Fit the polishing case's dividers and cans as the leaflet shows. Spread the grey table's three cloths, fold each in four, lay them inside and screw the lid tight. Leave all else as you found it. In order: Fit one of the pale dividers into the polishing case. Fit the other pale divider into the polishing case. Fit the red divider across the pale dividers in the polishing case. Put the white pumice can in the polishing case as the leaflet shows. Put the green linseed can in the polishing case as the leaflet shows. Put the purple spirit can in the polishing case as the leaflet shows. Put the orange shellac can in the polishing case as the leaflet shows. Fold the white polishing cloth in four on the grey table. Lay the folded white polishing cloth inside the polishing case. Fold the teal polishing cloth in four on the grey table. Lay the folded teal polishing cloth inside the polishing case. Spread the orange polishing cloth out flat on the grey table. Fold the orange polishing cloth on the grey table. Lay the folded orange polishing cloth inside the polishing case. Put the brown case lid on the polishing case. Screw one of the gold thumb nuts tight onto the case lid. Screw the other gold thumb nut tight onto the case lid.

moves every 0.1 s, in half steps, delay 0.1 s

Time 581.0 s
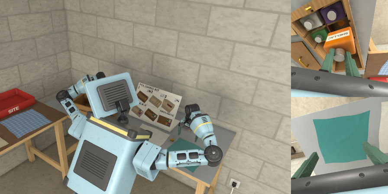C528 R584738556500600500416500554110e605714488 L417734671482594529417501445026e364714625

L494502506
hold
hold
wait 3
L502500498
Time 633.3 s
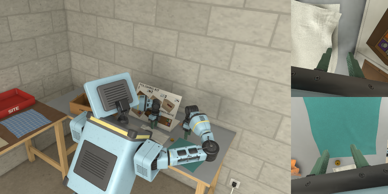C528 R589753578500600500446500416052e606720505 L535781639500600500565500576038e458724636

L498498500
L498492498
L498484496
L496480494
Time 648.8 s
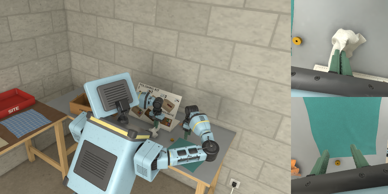C528 R589753578500600500446500416052e606720505 L538766615500600500415500553003e462710630

L518518488
L518518490
L516518490
L516516488
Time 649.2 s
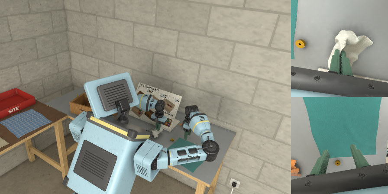C528 R589753578500600500446500416052e606720505 L541769613500600500415500553003e466712628

L518518488
L518518488
L516516490
L516516490
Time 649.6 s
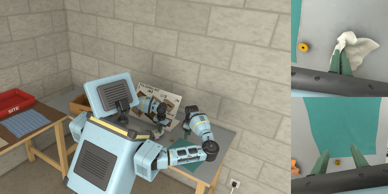C528 R589753578500600500446500416052e606720505 L545773610500600500415500553003e470715626

L516516490
L516516490
L516516490
L514514490
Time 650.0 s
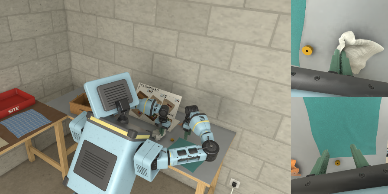C528 R589753578500600500446500416052e606720505 L549777608500600500415500553003e474717623

L514514490
L514514492
L510510492
L508506494
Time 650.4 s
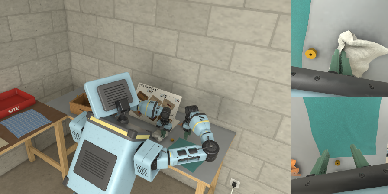C528 R589753578500600500446500416052e606720505 L552780606500600500415500553003e476719621

hold
L502502500
hold
hold
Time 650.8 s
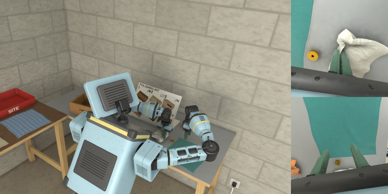C528 R589753578500600500446500416052e606720505 L553780606500600500415500553003e477720621

hold
L502500498500500500506
L502500498500500500520
L504498496
L506498496500500500517
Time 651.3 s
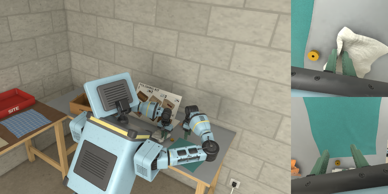C528 R589753578500600500446500416052e606720505 L553780605500600500415500553023e477720620

L506500496
L506498496500500500509
L506492498
L504484500
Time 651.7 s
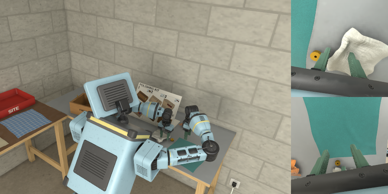C528 R589753578500600500446500416052e606720505 L554780604500600500416500554046e479720619

Re500502500 L502474502e502480494
L502466504
L502464506
L500464512
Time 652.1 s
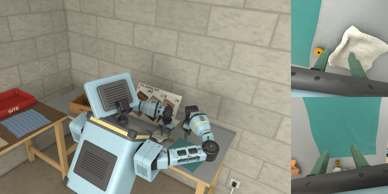C528 R589753578500600500446500416052e606720505 L555773605500600500415500553046e479716618

L491462520
L487460528
L485462534
L483462536
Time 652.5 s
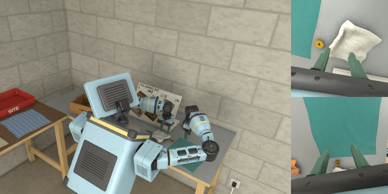C528 R589753578500600500446500416052e606720505 L553765610500600500416500553046e476712620

L483462534
L485462534
L487468528
L491476522
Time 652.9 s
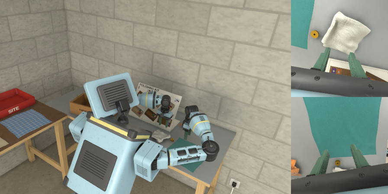C528 R589753578500600500446500416052e606720505 L550756618500600500415500553046e473709622

L496488512e494488500
L498496504
hold
hold
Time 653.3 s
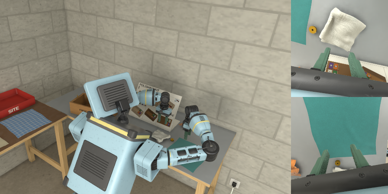C528 R589753578500600500446500416052e606720505 L549754620500600500415500553046e472707622

R500500504500496500500 L500504494
R500502506500490500500 L500506488502500498503
R498502510500484500500 L498510482506500496500
R498502514500478500500 L497514474508500496500
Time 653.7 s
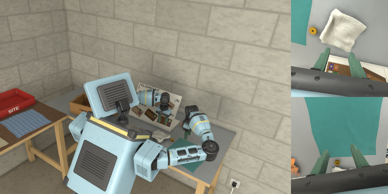C528 R589754579500600500451500413052e606720507 L549755618501600501415500553049e471707622

R498502516500472500500 L497520466510500494500
R498504518500468500500 L497522462510500494500
R495504520500466500500 L497522458510500494500
R495504520500466500500e496494518 L497520460510502492504
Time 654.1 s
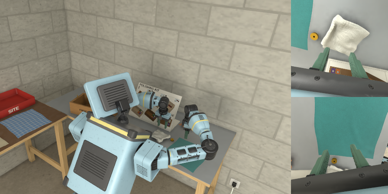C528 R588754583500600500471500404052e605721511 L548760610505599509415500553049e470706623

R497504520500466500500 L497520460510502492500e500490496
R497502520500466500500 L495522460510500494500e504490492
R497504522500466500500 L497522460510500494500e506490490
R495504522500466500500 L497518464510500494500
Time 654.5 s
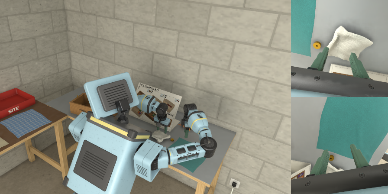C528 R588755587500600500497499400052e604720515 L547765601510598517416500554053e471704622

R495504520500466500500 L499512474508500496500
R493504520500466500500 L498510482504500498500
R489506524500466500500 L498506490502500498500
R481508526500468500500
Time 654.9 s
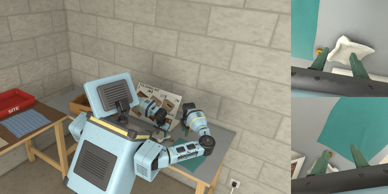C528 R587756592500600499523499403052e603721520 L547768596513597522416499554053e472704620

R471512527500470500500 L500500500
R465514531500470502500
R461514531500472502500
R459514531498472502500
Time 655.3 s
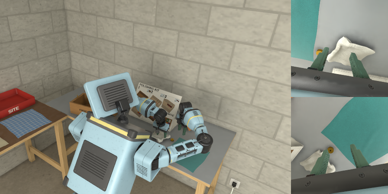C528 R580759598499600499546500411052e601722527 L546768596513597522416499554053e472704620

R459516531498472500500
R459518533498472500500e481500539
R459516533500472502500
R459514531500472502500
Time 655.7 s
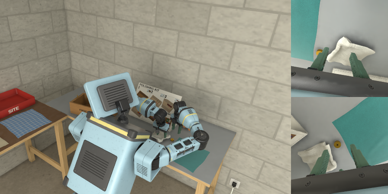C528 R571762605499600497564499423052e596723536 L546768596513597522416499554053e472704620

R461516531498474502500
R461516531498474502500
R465514529500474502500
R471512523500478502500
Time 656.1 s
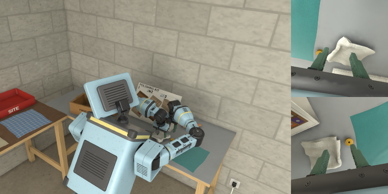C528 R562766612498600496578499438052e591725544 L546768596513597522416499554053e472704620

R480508515500486500500
R486504510500492500500
R494502506500496500500
hold
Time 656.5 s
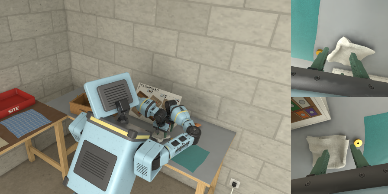C528 R558767615497600496584500446052e589725547 L546768596513597522416499554053e472704620

R500500500
hold
hold
R502504498 L500504500
R504508496500500500495 L500508502500500500497
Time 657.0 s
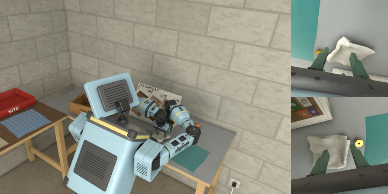C528 R558767615498600496584500446052e589725547 L546768596513597522416499554053e472704620

R508514494 L498514504
R510518492500500502492 L498516504500500500497
R510520492 L498518504
R510518492e508502488 L500518504500498500497
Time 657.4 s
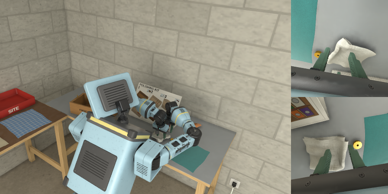C528 R560771614497600496584500446042e591728545 L546771597513597522416500554046e472706621

R508518492 L500518504
R506518494 L498518502500500498497
R504520496 L498520502
R502520500500500500497 L500520502
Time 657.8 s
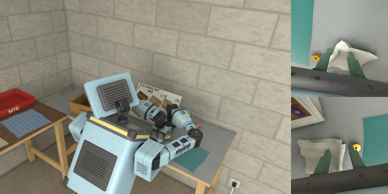C528 R561775612497600496584500446042e592729543 L546775597514597522415500553040e472708622

R500522500 L500520500
R500520500 L500520498
R500518500 L500518500
R500518500 L500518500
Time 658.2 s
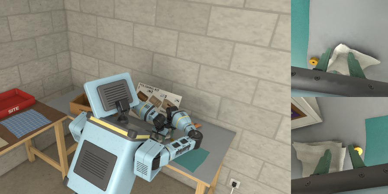C528 R561780612497600496584500446039e592731543 L546780597514597522415500553040e472710622

R500516500 L500516500
R500512500 L500512500
R500508500 L500506500
R500506500 L500504500
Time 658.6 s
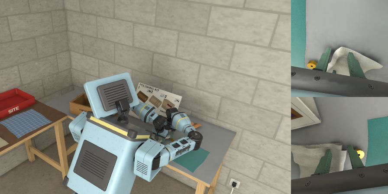C528 R561782612497600496584500446039e592733543 L546782597514597522416500554040e473712623

R500506500 L500504500
L500504500
R500504500
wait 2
R500504500500500500497 L500504500500500500497
hold
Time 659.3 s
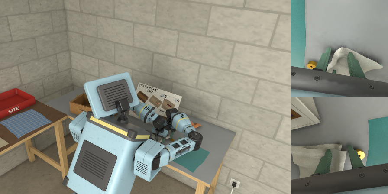C528 R561783612497600496584501446039e593733543 L546783597514596522416500554040e473712623

R500504500498500500497 L500504500500500500497
hold
R502504500500500500497 L502504500500500500497
hold
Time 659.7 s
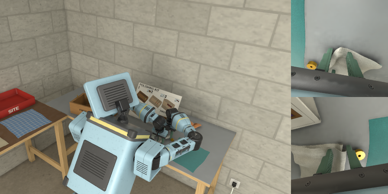C528 R561783612496600496584501446031e592733543 L546783597514596523416500554032e473712622

R502504500498500500497 L502504500498500500497
R500504500
R500504500500500500497 L500504500500500500497
hold
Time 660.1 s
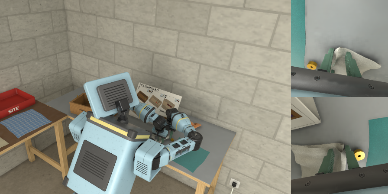C528 R561783612496600496584501446025e592733543 L546783597514597522416500554026e473712622

R502504498498500498497 L502504500500500500497
hold
R500504500500500500497 L500504500498500500497
hold
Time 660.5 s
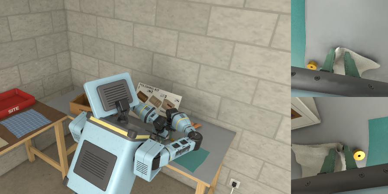C528 R561783612497600496584500446019e592733543 L546783597513596523416499554021e473712622

R502504500498500500497 L502504500500500500497
hold
R500504500500500500497 L500504500500500498497
hold
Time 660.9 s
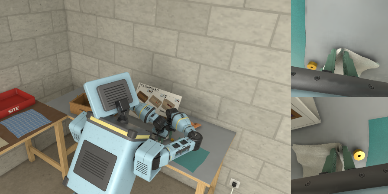C528 R561783612497600496584501446014e592733543 L546783597513596523416499554015e473712622

R502504500500500500497 L500504502498500500497
hold
R500504500498500500497 L502504500500500500497
Le502494496
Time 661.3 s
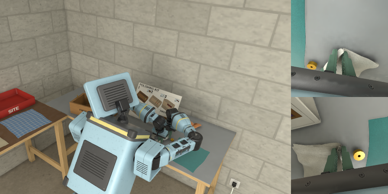C528 R561783612496600496584501446008e592733543 L546783597514597522416500554010e473712622

R500504500500500500497 L500504500500500500497
hold
L500504502498498500497
hold
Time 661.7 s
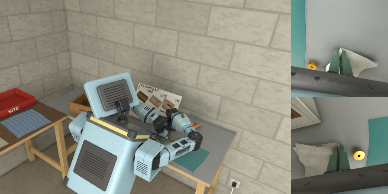C528 R561783612496600496584501446003e592733543 L546783597514596523416500554003e473711622

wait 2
R500502500 L500502500
R500500500 L500500500500502500507
R500496502500502500500 L500496500
R500490502500504500500 L500490502500504500507
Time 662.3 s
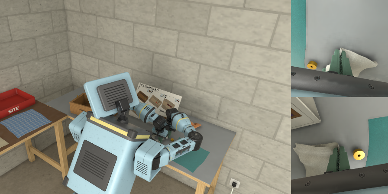C528 R561783612496600496584501446003e592733543 L546782597514597522416500554003e473711622

R500484500500504500500 L498484502
R498478500500504500500 L496480502500506500500
R494474502500508500500 L494476502500508500500
R490472504500510500500 L490472504500510500500
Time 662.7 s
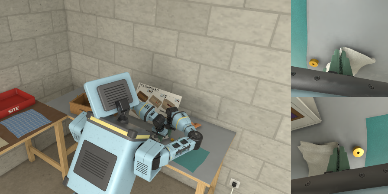C528 R561779612496600496582501443003e592731543 L545779597515597521418500557003e471709623

R488468506500510500500e494478510 L488468508500510500500
R488464508500512500500 L486466508500512502500
R486464508500514500500 L484464508500512502500e478478509
R486464506500514500500 L484462508500514500500e476474509
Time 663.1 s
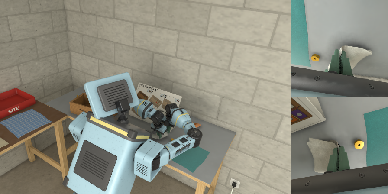C528 R558771614496600496577501436003e591727546 L543772599516597520423500564003e467705626

R486464506500514500500 L484464508500514500500
R486466506500514500500 L484466508500514500500
R484466504500514500500 L482466508500514500500
R484466502500516500500 L482466510500516500500
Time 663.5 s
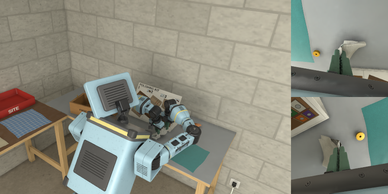C528 R554763615495600497569501427003e589723548 L538763601519597518431500573003e461701628

R486466502500518500500 L480466509500518500500
R486468500500518500500 L478468509500518500500
R484470500500518500500e492468502 L478470509500518500500e484496508
R484470500500518500500e492458500 L478468509500518500500e470486509
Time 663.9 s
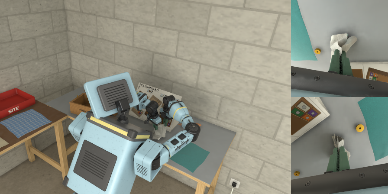C528 R552756615495600497559501419003e587718549 L534756603521596516441500581003e454700631

R484468498500520500500e492466500 L478468509500520500500
R484468498500520500500e492476502 L478468507500520500500
R484470498500520500500 L478472507500520502500
R484472498500520500500 L476472511500520500500
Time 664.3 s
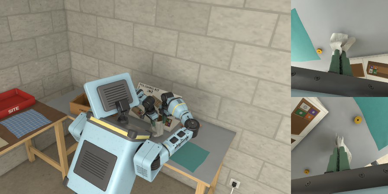C528 R548749615495600498547501411003e585711549 L529749604523597513453500588003e447697633

R480476495500524502500 L474476511500524500500
R476480493500528502500 L472480513500528500500
R476484491500530500500 L472486513500530500500
R476488491500532500500 L472490515500532502500
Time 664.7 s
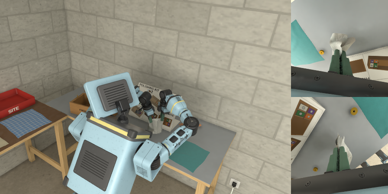C528 R544744613494600499528501404003e584709549 L524744607525596508471500596003e440698637

R474490491500534500500 L470490517500534502500
R474492489500534500500e496486498 L470492517500534500500
R474492489500534500500e494480498 L472492517500534500500
R474494491500534500500 L474494517500534500500
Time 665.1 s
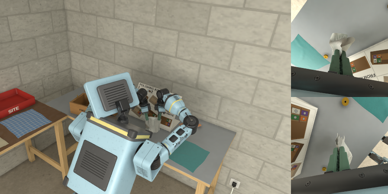C528 R538742611495600500503501400003e583706549 L517742611526597501497500600003e432702640

R474496493500534502500 L475496519500534500500
R474498495500534502500 L477498521500534502500e472514509
R474498497500534500500 L481498524500534500500e478514507
R474500497500534500500 L481500524500534500500e478516507
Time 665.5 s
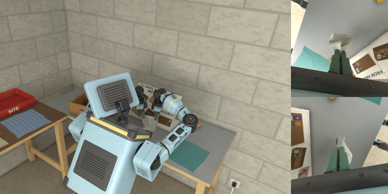C528 R531741610495600502473501404003e581703550 L511741616525597494526500596003e426706643

R474500497500534500500 L481502522500534500500e482514506
R476500497500532502500 L483500522500532500500
R480500497500526502500 L486500518500526500500
R484500500500518500500 L490500514500520500500
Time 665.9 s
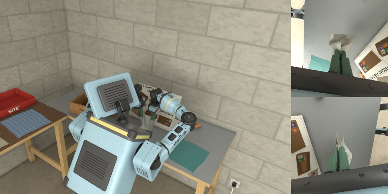C528 R527741609495600503453500412003e580702551 L508741620523597488546500589003e422709644

R490500500500512500500 L494500508500512502500
R496500500500506500500 L498500504500506500500
hold
hold
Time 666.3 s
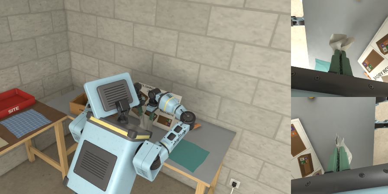C528 R525741609495600503447500415003e579701551 L507741621522597486554500584003e422710644

hold
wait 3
R498496500 L496494502
R496488504 L494488504
R492478508 L490478508
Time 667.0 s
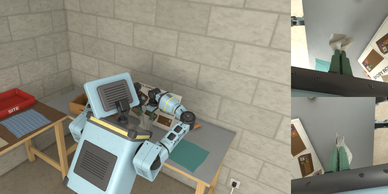C528 R524740610495600503447500415003e578701551 L506740622522597486553500585003e422709644

R488472510 L486470510
R484464512e474472509 L484464512
R482460514e472472509 L482460514
R482458514 L480456515
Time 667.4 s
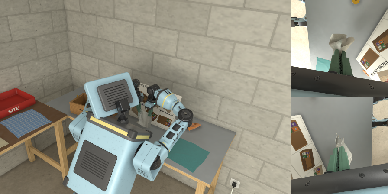C528 R521732612495600503447500415003e573696553 L503732624522597486553500585003e419706643

R482458514498502500500 L480456515
R482456514 L482458514500500502500
R482458514 L482460514
R486464512 L484464512
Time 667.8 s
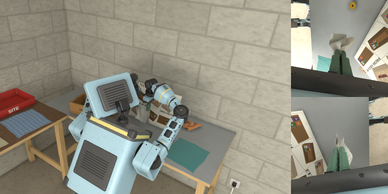C528 R517723615495600502446499416003e566692556 L499723628521597486553500585003e418703642

R488472510 L486470510e490484494
R492482506 L492480508
R496490504 L496490504
R500496502 L498496502
